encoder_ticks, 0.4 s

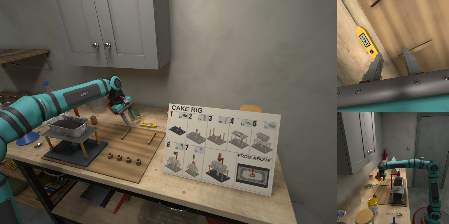R joints 16 5 93 -16 75 -74, 695 -240 87, 5 -30 -95, -88 44 -18, 44. Base. Camera -114 -593 611, 86 14 -49, 14 -99 -5
2226,2102,3101,1862,2906,1203,44,0,0,2048

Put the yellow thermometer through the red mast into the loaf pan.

2247,2207,3017,1826,2932,999,47,0,0,2048
